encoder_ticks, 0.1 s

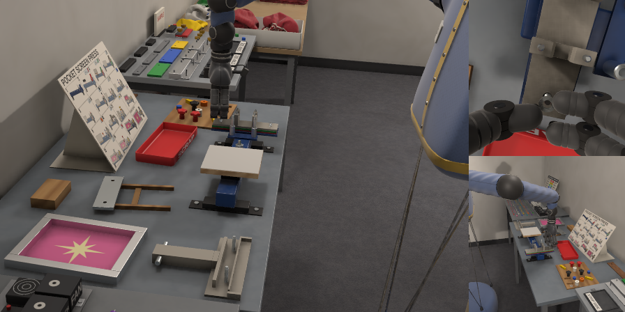R joints 96 61 -113 107 -73 -2 37, 684 -444 101, 0 0 -100, -15 99 0, 5, tips 0 -16 159, 15 14 160, -15 10 159. Torso joints 770. Base. Camera 476 1348 801, 8 -90 -42, -99 -11 5
3140,2739,768,3266,1223,2020,2467,5,0,-16,159,15,14,160,-15,10,159,770,0,0,2048

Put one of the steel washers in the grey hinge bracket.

3132,2739,768,3264,1230,2014,2465,3,0,-14,158,15,12,159,-15,11,159,770,0,0,2048
